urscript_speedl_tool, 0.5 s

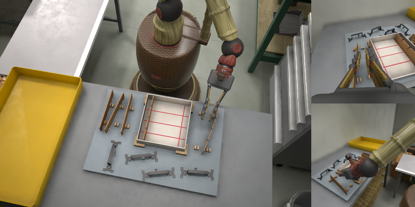R 209 993 470, -31 59 -75, -93 0 38, 16. Base. Camera 1935, 0 88 47, 100 0 0

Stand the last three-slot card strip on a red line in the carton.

speedl(in_tool([-0.025, -0.060, 0.005, -0.04, 0.01, 0.03]), a=5)
rq_move(224)
set_base([0.000, 0.000, 0.000])
